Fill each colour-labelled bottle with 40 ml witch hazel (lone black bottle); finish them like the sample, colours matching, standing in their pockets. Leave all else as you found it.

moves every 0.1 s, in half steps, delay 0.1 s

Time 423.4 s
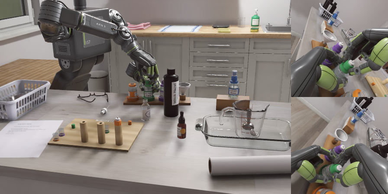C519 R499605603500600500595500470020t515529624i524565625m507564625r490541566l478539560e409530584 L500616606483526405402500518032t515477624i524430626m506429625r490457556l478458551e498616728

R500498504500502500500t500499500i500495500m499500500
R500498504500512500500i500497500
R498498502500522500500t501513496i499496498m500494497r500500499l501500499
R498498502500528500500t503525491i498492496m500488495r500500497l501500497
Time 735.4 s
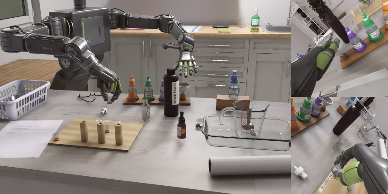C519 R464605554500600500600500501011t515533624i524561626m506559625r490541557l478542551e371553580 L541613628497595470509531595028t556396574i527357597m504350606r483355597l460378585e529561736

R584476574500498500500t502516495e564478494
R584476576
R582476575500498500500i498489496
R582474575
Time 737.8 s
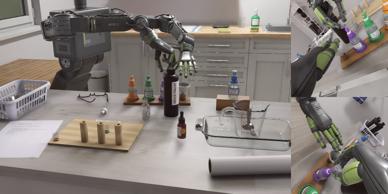C519 R517592599500600500600500505011t515533624i524560626m506559625r490543556l478542551e419542586 L541613628497595469509531595027t556396574i527357597m504352608r483355597l460378585e529561736

hold
hold
hold
hold
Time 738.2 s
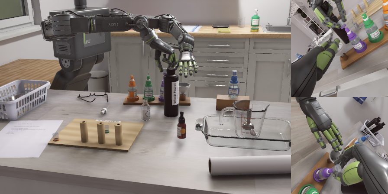C519 R517592599500600500600500504011t515533624i524560626m506559625r490543556l478542551e419542586 L541613628497595469509531595028t556396574i527357597m504350607r483355597l460378585e529561736

hold
hold
hold
hold
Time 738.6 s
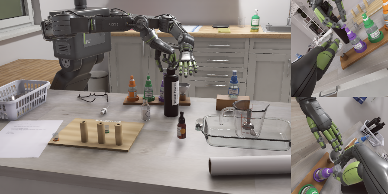C519 R518592599500600500600500504011t515533624i524560626m506559625r490543556l478542551e419542586 L541613628497595469509531595028t556396574i527357597m504350606r483355597l460378585e529561736

hold
hold
hold
hold
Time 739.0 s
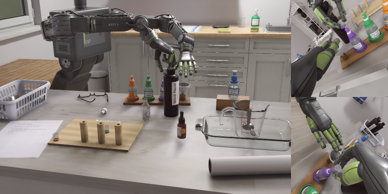C519 R518592599500600500600500504011t515533624i524560626m506559625r490543556l478542551e419542586 L541613628497595469509531595028t556396574i527357597m504350606r483355597l460378585e529561736

hold
hold
hold
hold
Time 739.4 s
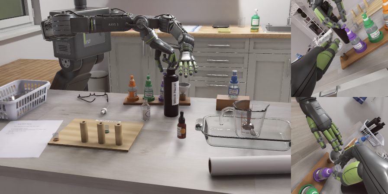C519 R518592599500600500600500504011t515533624i524560626m506559625r490543556l478542551e419542586 L541613628497595469509531595028t556396574i527357597m504350606r483355597l460378585e529561736

hold
hold
hold
hold
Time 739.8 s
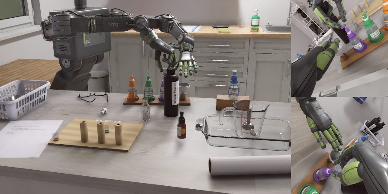C519 R518592599500600500600500504011t515533624i524560626m506559625r490543556l478542551e419542586 L541613628497595469509531595028t556396574i527357597m504350606r483355597l460378585e529561736

hold
hold
hold
hold
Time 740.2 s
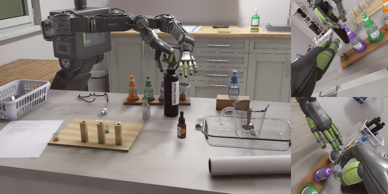C519 R518592599500600500600500504011t515533624i524560626m506559625r490543556l478542551e419542586 L541613628497595469509531595028t556396574i527357597m504350606r483355597l460378585e529561736

hold
hold
hold
hold
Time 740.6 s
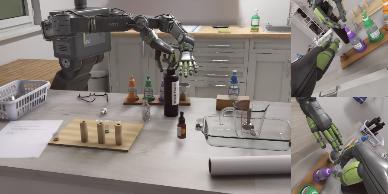C519 R518592599500600500600500504011t515533624i524560626m506559625r490543556l478542551e419542586 L541613628497595469509531595028t556396574i527357597m504350606r483355597l460378585e529561736

hold
Ri498489496m500495499
hold
hold
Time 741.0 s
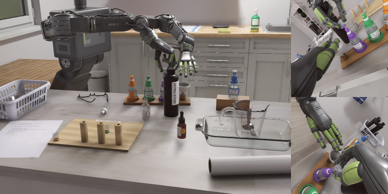C519 R518592599500600500600500504011t514533624i524560626m506559625r490543556l478542551e419542586 L541613628497595469509531595028t556396574i527357597m504350606r483355597l460378585e529561736

hold
hold
hold
hold
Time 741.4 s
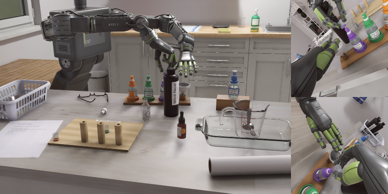C519 R518592599500600500600500504011t514533624i524560626m506559626r490543556l478542551e419542586 L541613628497595469509531595028t556396574i527357597m504350606r483355597l460378585e529561736

hold
Rm500494497
hold
hold
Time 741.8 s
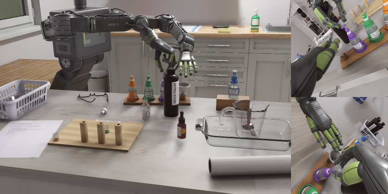C519 R518592599500600500600500504011t514533624i524560626m506559625r490543556l478542551e419542586 L541613628497595469509531595028t556396574i527357597m504350606r483355597l460378585e529561736

hold
hold
R496500502
R494502503502500498500
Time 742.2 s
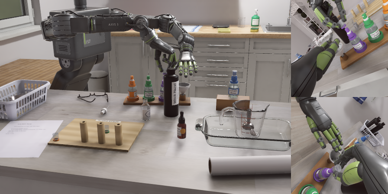C519 R518592599500600500600500504011t514533624i524560626m506559625r490543556l478542551e419542586 L541613628497595469509531595028t556396574i527357597m504350606r483355597l460378585e529561736

R492502503505500495500
R492502503507500495500
R494502503505500495500
hold
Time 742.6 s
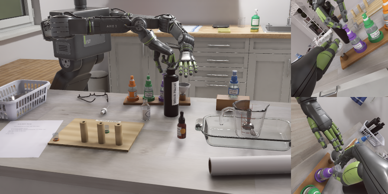C519 R517592600502600503600498504011t514533624i524560626m506559625r490543556l478542551e417544585 L541613628497595469509531595028t556396574i527357597m504350606r483355597l460378585e529561736

R498500502
R498504502
R498506502
R496508502
